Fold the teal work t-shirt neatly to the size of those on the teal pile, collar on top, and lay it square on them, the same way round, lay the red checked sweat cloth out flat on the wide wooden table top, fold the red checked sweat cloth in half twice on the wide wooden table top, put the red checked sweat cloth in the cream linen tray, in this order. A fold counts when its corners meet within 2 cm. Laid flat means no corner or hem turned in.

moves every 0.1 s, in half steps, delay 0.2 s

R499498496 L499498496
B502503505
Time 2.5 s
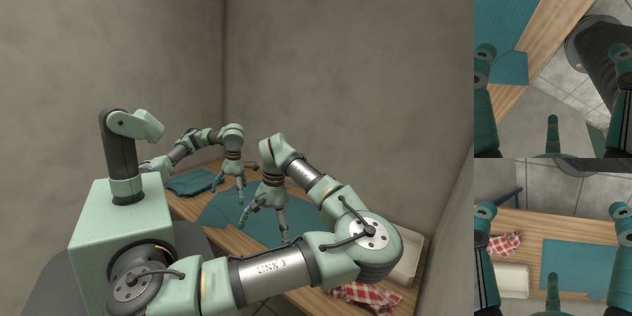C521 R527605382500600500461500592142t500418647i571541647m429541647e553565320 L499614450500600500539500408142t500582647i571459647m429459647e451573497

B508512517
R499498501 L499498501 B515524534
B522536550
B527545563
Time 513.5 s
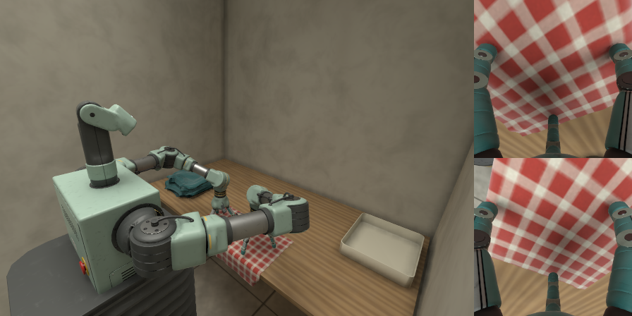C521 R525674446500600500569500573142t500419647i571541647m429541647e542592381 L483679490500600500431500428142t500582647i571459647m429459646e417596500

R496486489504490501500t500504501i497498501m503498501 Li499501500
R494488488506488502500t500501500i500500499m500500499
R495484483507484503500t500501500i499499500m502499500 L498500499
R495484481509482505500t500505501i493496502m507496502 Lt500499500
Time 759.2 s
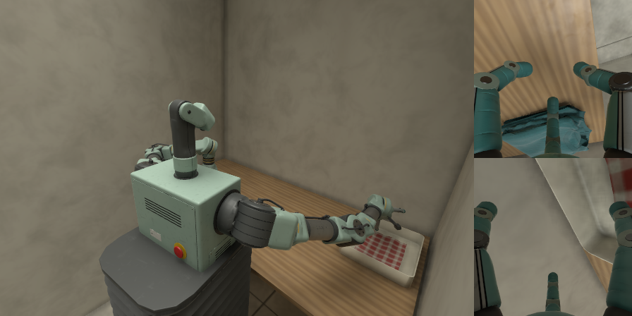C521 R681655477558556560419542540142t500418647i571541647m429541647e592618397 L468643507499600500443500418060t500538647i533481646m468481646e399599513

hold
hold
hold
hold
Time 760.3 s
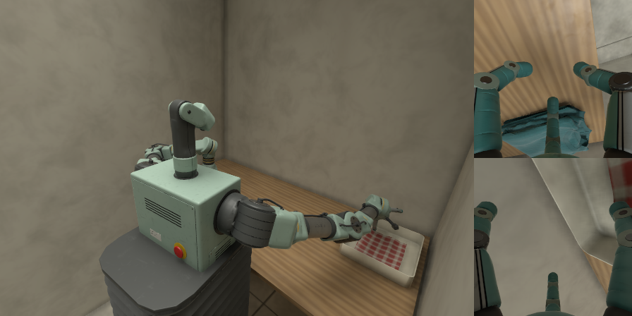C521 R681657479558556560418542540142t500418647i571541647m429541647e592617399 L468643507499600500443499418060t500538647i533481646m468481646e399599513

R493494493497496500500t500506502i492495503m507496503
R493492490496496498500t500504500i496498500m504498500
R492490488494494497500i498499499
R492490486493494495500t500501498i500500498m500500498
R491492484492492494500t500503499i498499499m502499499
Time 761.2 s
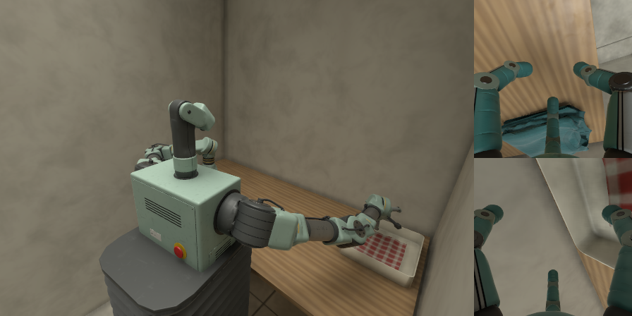C521 R680656476556557560418546533132t500426647i564537647m436537647e593619395 L468643507499600500443499418060t500538647i533481646m468481646e399599513

R490492477485486492500t500502500i497498500m503498500
R488494478485486492500t500506500i497498500m503498500
R488496478485484492500t500503500i497498500m503498500
R488498478485484492500t500506500i497498500m504498500
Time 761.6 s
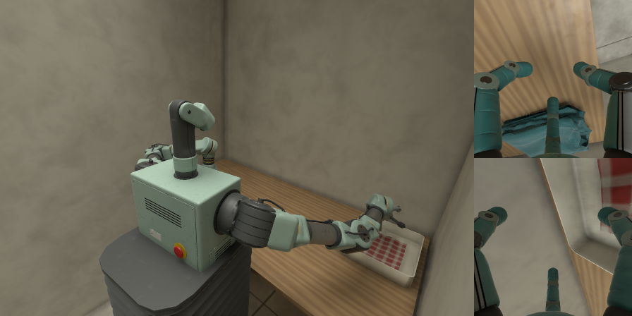C521 R678655473554560560418552522122t500430647i560534647m440534647e594620390 L468643507499600500443499418060t500538647i533481646m468481646e399599513

R488498478485484492500t500502500i497498500m504498500
R488498481486486491500t500506500i493496500m504498500
R490500480486486491500t500507500i496498500m504498500
R488502481486486491500i496498500m504498500
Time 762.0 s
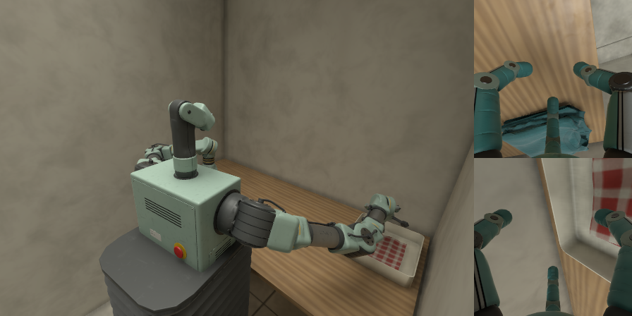C521 R677655470551563559419557510112t500436647i556532647m445532647e595620386 L468643507499600500443499418060t500538647i533481646m468481646e399599513

R490504480485486492500t500506500i496498500m504498500
R488504481485486492500t500503500m504498500
R488506481485486492500t500505500i496498500m504497500
R488508481485484492500i496498500m504497500e499504496
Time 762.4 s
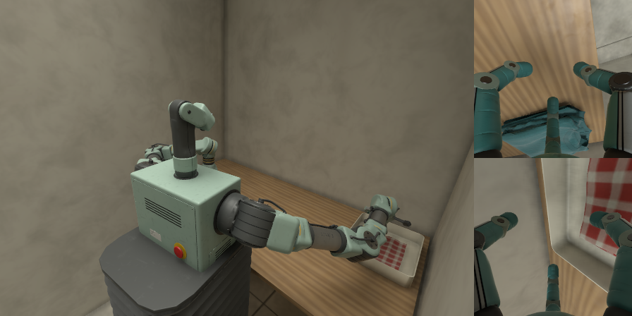C521 R675656467550565557421562498100t500443647i551529647m449530647e596620383 L468643507499600500443499418060t500538647i533481646m468481646e399599513

R490510480485484492500t500506500i496498500m504497500e497506497
R488510481485484492500t500504500i496498500m504498500
R488510481486486491500i496498500m504498500
R487514482486486491500t500504500i496498500m504498500
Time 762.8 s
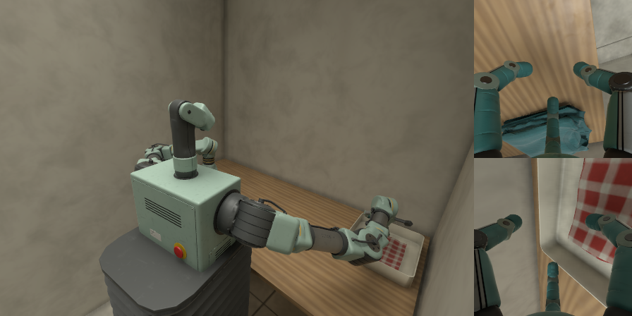C521 R674658464548568555425564486089t500449647i546527647m454527647e596621380 L468643507499600500443499418060t500538647i533481646m468481646e399599513

R487514482486486491500t500505500i496497500m504498500
R488516484485486492500t500505500i496497500m504497500
R489516483485486492500t500505500i496497500m504497500
R489518483485486492500t500505500i496498500m504497500
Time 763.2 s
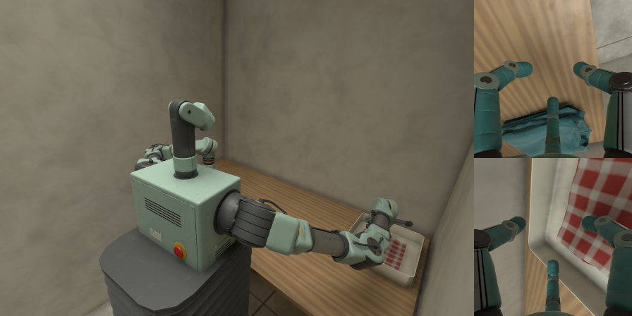C521 R672661461547570554430566474079t500454647i542524647m458524647e596622378 L468643506499600500443500418060t500538647i533481646m468481646e399599513

R487520482485484492500t500505500i495498500m505498500
R488522484485486492500t500505500i495498500m505498500
R488522484486486491500t500505500i495497500m505498500
R489520485488488492500t500505500i495497500m505497500
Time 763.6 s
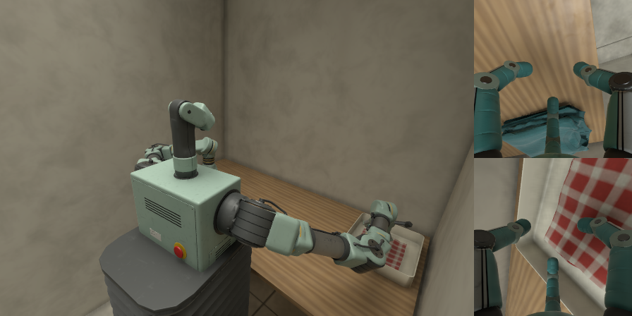C521 R671664458545573551435566462067t500460647i537521647m463521647e596623376 L468643507499600500443499418060t500538647i533481646m468481646e399599513

R489520485489488494500t500505500i495497500m505497500
R489518488489490494500t500505500i495497500m505497500
R491516490492490494500t500505500i495497500m505497500
R492512491493492495500t500505500i495497500m505497500
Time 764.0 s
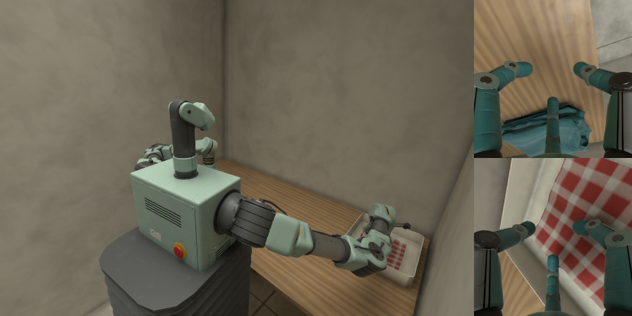C521 R669669456545575549442566452054t500467647i531518647m469518647e596624374 L468643506499600500443499418060t500538647i533481646m468481646e399599513

R493508493494494497500t500504500i495497500m505497500
R495506494496496498500t500501499i498499499m502499499
Rt500505499i494496498m506496498
Rt500501500i498499500m502499500
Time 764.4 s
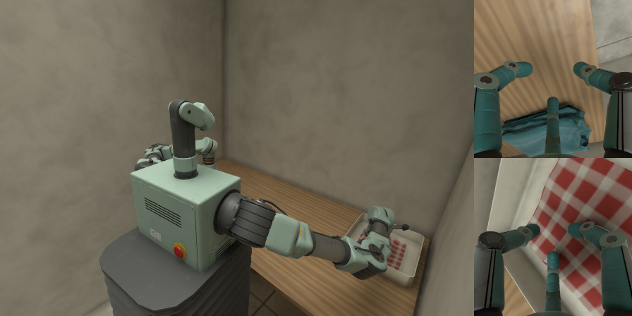C521 R668672455544576547446565446041t500473647i525515647m475515647e596625373 L468643506499600500443500418060t500538647i533481646m468481646e399599513

Rt500503499i496497499m504497499
Rt500498501i501500501m499500501
R497496500499500499500
hold
hold
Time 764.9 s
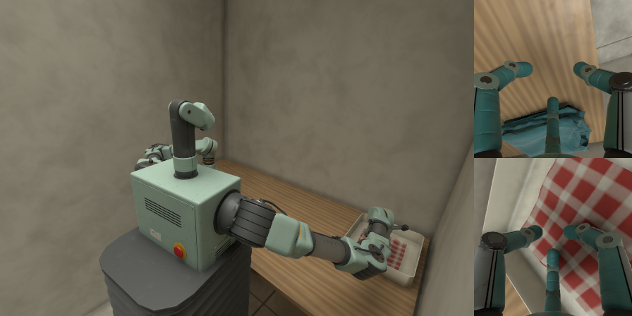C521 R668672454544577547447564445032t500476646i521512646m479512646e596625373 L468643506499600500443499418060t500538647i533481646m468481646e399599513

hold
R497496497
hold
R497500497
R499504499
R499510499
